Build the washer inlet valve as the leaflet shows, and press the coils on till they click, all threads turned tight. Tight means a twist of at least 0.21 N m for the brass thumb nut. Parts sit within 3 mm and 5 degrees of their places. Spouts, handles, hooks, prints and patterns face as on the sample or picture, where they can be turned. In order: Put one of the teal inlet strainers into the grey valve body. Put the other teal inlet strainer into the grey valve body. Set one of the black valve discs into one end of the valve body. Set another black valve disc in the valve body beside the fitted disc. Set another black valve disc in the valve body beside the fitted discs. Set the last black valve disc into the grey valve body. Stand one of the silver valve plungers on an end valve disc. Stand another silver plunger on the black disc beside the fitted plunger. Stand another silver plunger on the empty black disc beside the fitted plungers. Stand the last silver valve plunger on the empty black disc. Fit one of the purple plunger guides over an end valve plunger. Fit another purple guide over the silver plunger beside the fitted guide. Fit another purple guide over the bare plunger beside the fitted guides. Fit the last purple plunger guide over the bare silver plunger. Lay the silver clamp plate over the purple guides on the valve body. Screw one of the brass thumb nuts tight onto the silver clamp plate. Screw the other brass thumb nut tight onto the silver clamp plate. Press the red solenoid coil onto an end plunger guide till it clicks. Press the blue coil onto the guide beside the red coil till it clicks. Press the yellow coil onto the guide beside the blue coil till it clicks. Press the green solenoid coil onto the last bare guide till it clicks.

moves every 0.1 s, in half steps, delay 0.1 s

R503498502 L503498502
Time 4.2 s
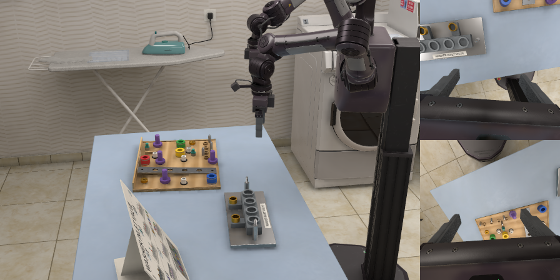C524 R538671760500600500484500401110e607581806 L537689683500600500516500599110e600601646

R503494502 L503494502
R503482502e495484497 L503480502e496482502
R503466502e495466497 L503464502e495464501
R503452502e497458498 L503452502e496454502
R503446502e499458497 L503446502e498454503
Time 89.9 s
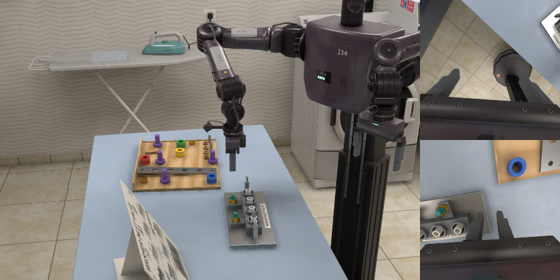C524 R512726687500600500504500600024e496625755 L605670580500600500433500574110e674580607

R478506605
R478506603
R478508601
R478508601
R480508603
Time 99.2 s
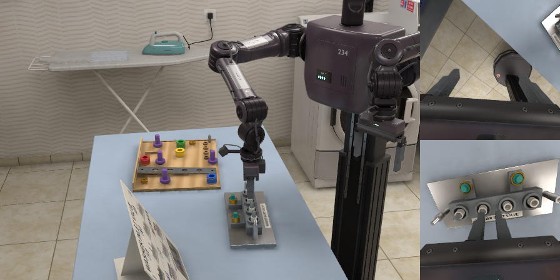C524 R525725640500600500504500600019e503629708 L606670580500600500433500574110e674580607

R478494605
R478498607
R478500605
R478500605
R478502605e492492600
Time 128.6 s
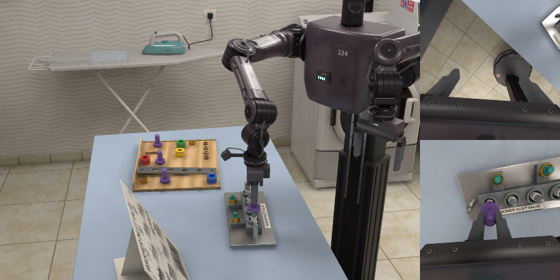C524 R528722617500600500504500600019e519626686 L605670580500600500433500574110e674581606

R500524504
R502524504
R502522502
R500518502
R500510504
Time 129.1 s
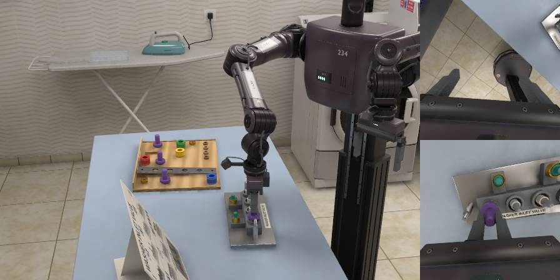C524 R528729617500600500504500600019e520630685 L605670580500600500433500574110e674581606

hold
hold
R500500504500500500510
R500500504500500500508
hold
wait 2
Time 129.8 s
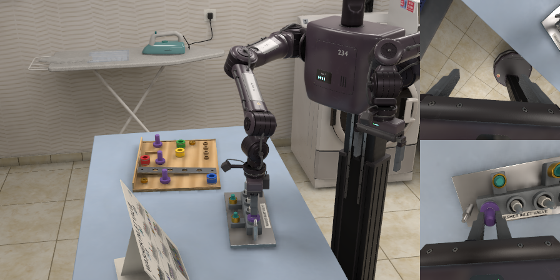C524 R527730617500600500504500600029e520630685 L605670580500600500433500574110e674581606

hold
R502488504
R502472504
R496462508
R487460517
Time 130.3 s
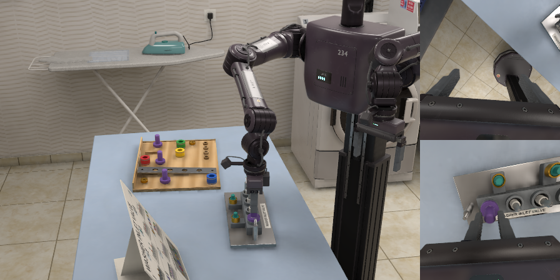C524 R527726618500600500504500600027e519627686 L605670580500600500433500574110e674581606

R470466536500500500505
R448478561
R433486576
R429494582e452486569
R427498582e460486568
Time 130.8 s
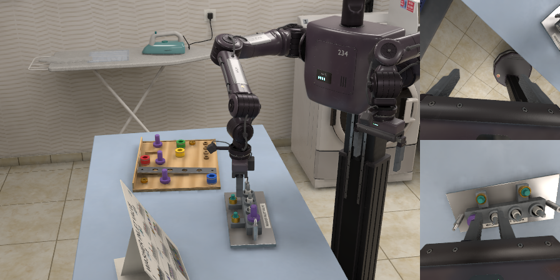C524 R513720634500600500504500600032e506622702 L605669580500600500433500574110e674580606

R429502580e466490566
R431504580e470494568
R429504582e474498569
R427506582e480496565
R427508582
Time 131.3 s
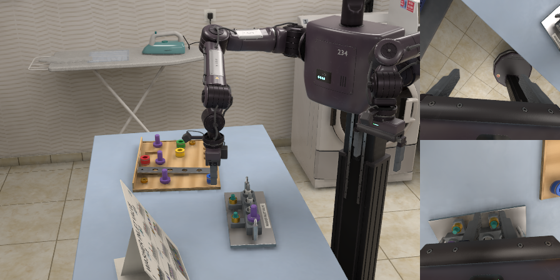C524 R492722655500600500504500600032e498620722 L605670580500600500433500574110e674581606

R427510582
R427510582
R429510580
R429512580
R429514580
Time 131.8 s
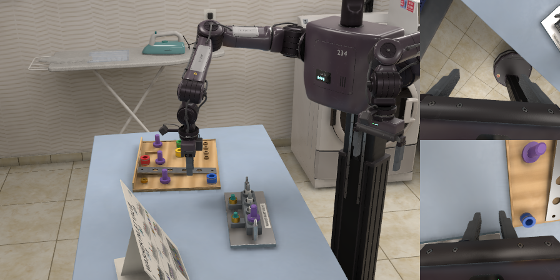C524 R474724675500600500504500600032e495620737 L605669580500600500433500574110e674581606

R429514580
R431516576
R436520572e498526526
R448520561e499534518
R465518542e500522504
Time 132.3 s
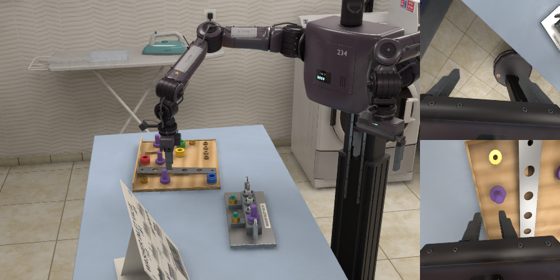C524 R454730697500600500504500600032e495626749 L605669580500600500433500574110e674581606

R483514523
hold
R502498500
hold
hold
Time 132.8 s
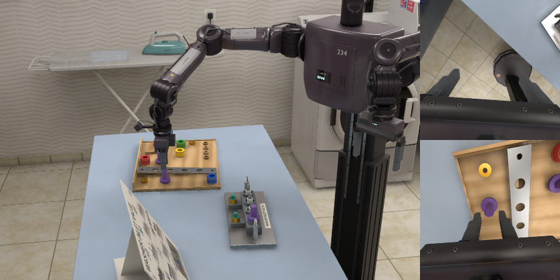C524 R451732700500600500504500600032e495627749 L605669580500600500433500574110e674581606

hold
hold
R504498500
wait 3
R502506500
R500514500
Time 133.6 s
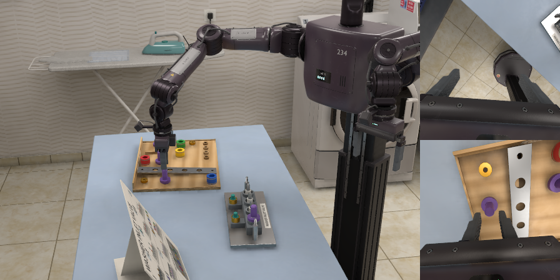C524 R451732700500600500504500600032e495627749 L605669580500600500433500574110e674581606

R500524500
R502528500
R502528500
R504522500
R504512502
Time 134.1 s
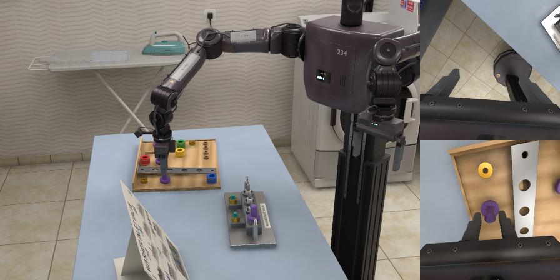C524 R451740699500600500504500600032e495631746 L605669580500600500433500574110e674581606

R502502502
hold
R502498502500500500478
hold
hold
hold
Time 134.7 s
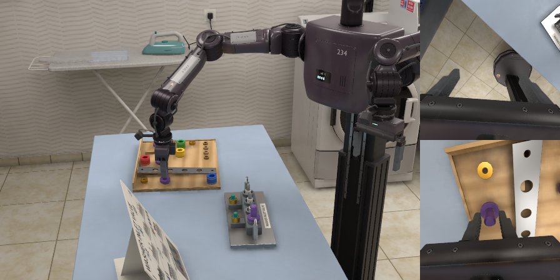C524 R451741700500600500504500600028e495631746 L605669580500600500433500574110e674581606

hold
hold
R504496500
R504482500
R508466496
R525458479
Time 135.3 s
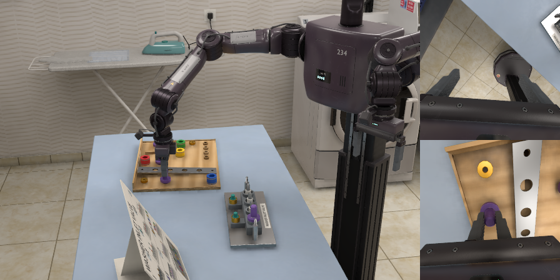C524 R451738699500600500504500600019e495630747 L605669580500600500433500574110e674581606

R549458459
R563460444
R572464436
R576466432e498484470
R578470435e498488466
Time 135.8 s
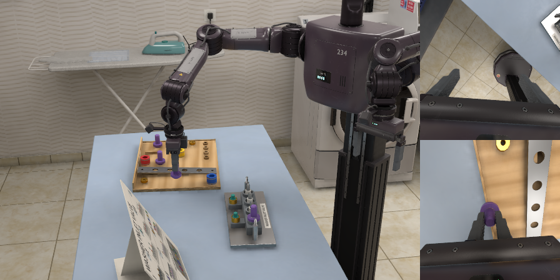C524 R466728686500600500504500600019e495625745 L605669580500600500433500574110e674581606

R578474435e498488460
R578476435
R578476433
R578480433
R578480433
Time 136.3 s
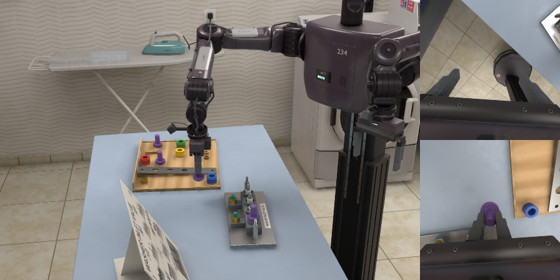C524 R488721667500600500504500600019e495623733 L605670580500600500433500574110e674580606

R578482433e512496431
R580484433e519480423
R578484433e523482423
R578486433e527494423
R578490433e533488424
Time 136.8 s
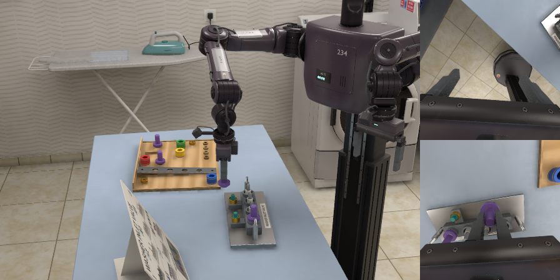C524 R509717647500600500504500600019e501620713 L605670580500600500433500574110e674580606

R574496438e539486424
R565502444e538498432
R549508459e531512448
R527514478e518514471
R510510493e507508488
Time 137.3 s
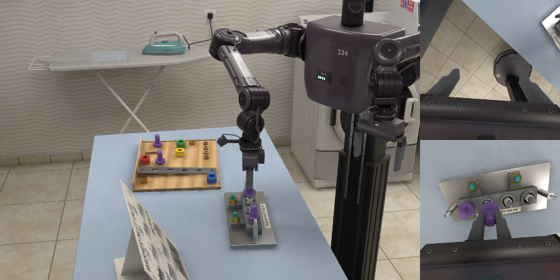C524 R526717632500600501504499600019e509620698 L606670580500600500433500574110e674581606

hold
hold
hold
hold
R502498502
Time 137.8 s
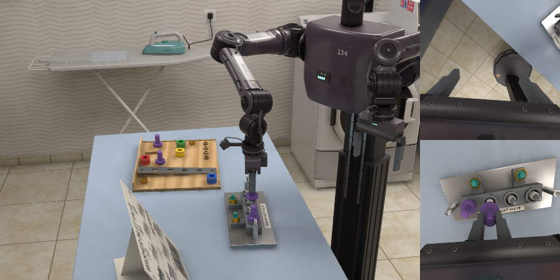C524 R527718631500600500504500600019e509620697 L605670580500600500433500574110e674581606

R500502504
R500508504
R498516504
R500520504
R500524504
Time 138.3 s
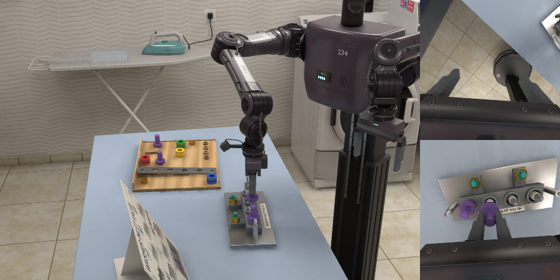C524 R527721631500600500504500600019e510622697 L605670580500600500433500574110e674581606

R500526504
R500526504
R502524504
R502522502
R500516502
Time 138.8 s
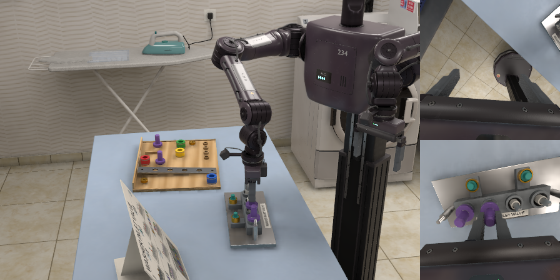C524 R527728631500600500504499600019e510626696 L605670580500600500433500574110e674581606

R502510504
hold
hold
R500502504500500500510
R500502504500500500508
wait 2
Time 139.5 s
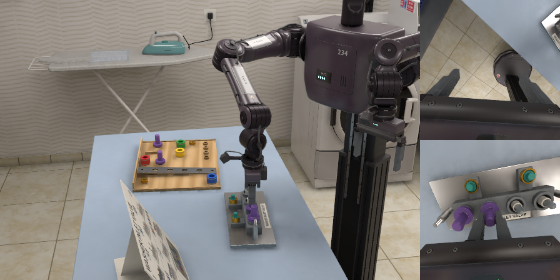C524 R527730631500600500504500600019e510627696 L606670580500600500433500574110e674581606

hold
hold
R502488502
R502472502
R497462510
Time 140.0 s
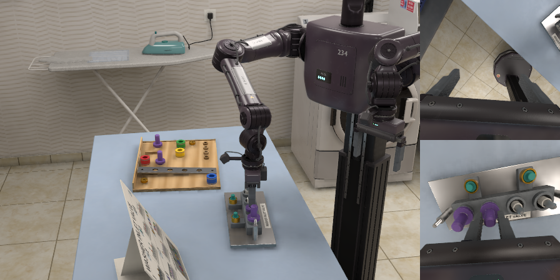C524 R527729631500600500504500600027e510626696 L605670580500600500433500574110e674581606

R491462519
R476468541500500500505
R460478568e466478558
R451486585e461478576
R446492593e463486584
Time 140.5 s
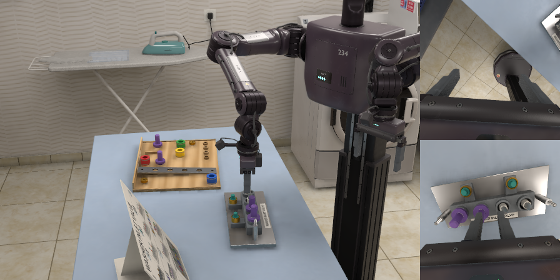C524 R520721642500600500504500600032e502620710 L605670580500600500433500574110e674581606

R444496595e469490586
R444498593e475492589
R446500593e481496591
R444500593500500500500e489494589
R444502595
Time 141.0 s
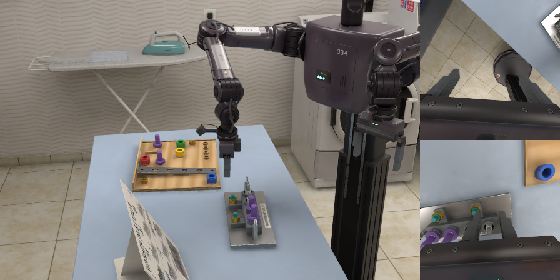C524 R505720667500600500504500600032e496617736 L605670580500600500433500574110e674581606

R444502593
R444502593
R444504595
R446504593
R446504593
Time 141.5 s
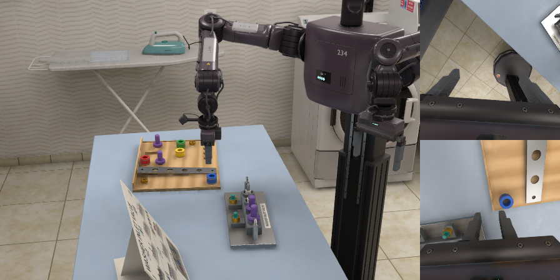C524 R489722693500600500504500600032e498619761 L605669580500600500433500574110e674581606

R444504593
R446506593
R444506593
R446506591
R446506591
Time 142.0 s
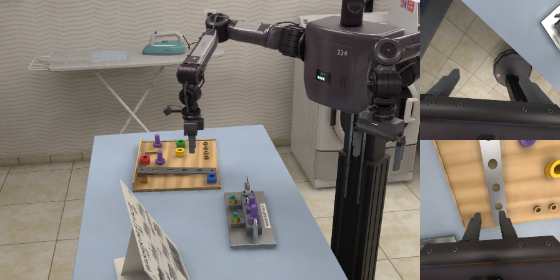C524 R473723719500600500504500600032e506624780 L605669580500600500433500574110e674581606

R446506591
R446506593
R446508593
R446508591
R447508589
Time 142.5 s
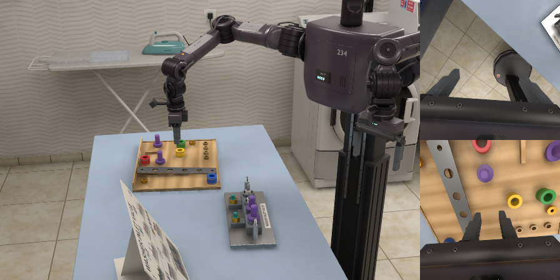C524 R458726744500600500504500600032e511627787 L605669580500600500433500574110e674581606

R446510591
R446510591
R449510587
R451512581e476512467
R460514568e476516465
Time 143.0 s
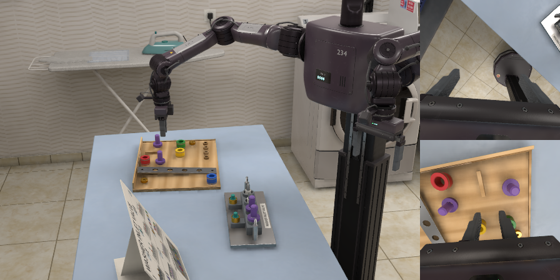C524 R442729769500600500504500600032e508629783 L605669580500600500433500574110e674581606

R475514549
R486508525
R497502510
hold
hold
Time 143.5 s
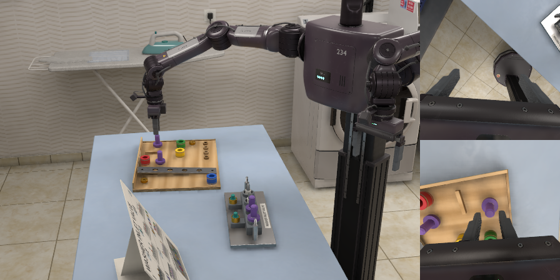C524 R437732778500600500504500600032e505631779 L605669580500600500433500574110e674581606

hold
hold
hold
R504498498
hold
hold
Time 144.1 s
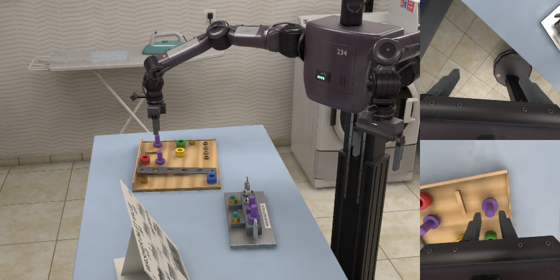C524 R437732778500600500504500600032e505631779 L605669580500600500433500574110e674581606

hold
R504504500
R504514500
R504522498
R504526498
R504526500
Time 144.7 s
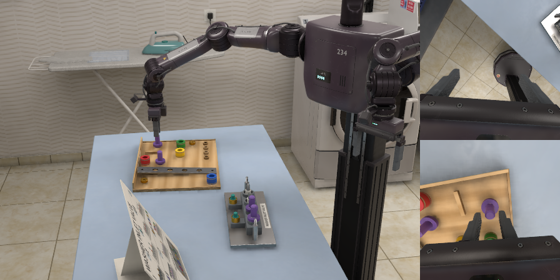C524 R437736778500600500504500600032e504632777 L605669580500600500433500574110e674581606

R504522500
R504512500
hold
hold
R502496500500500500479
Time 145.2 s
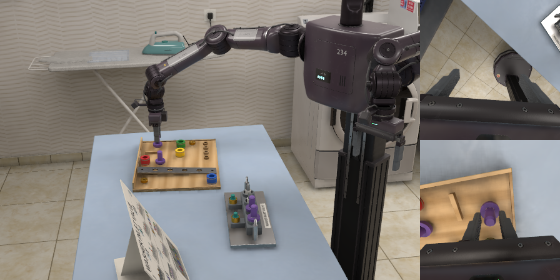C524 R437741778500600500504500600032e504634776 L605669580500600500433500574110e674581606

hold
hold
hold
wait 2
R504496500
R504482498
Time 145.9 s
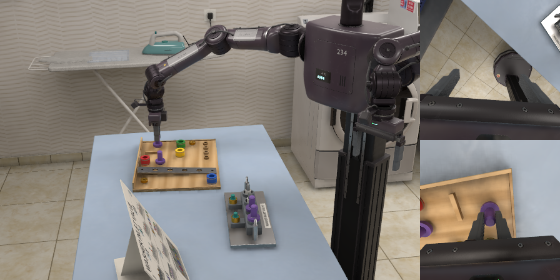C524 R437741778500600500504500600019e504634776 L605669580500600500433500574110e674581606

R506468492
R522464473
R537466450
R550468431
R557470421
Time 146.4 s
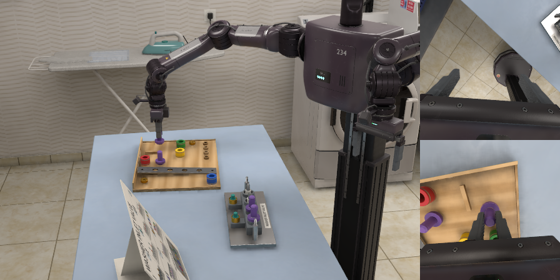C524 R442733770500600500504500600019e509630785 L605669580500600500433500574110e674581606

R559474415
R561476413
R561480415
R559480415
R561482415
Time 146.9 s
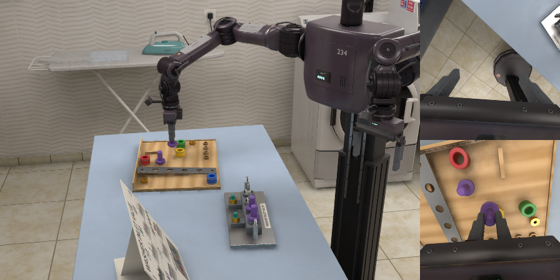C524 R458727747500600501504499600019e512629788 L605669580500600500433500574110e674580606

R561482415
R559482413
R559484413e474492468
R561484413e472490462
R559484415e473490456
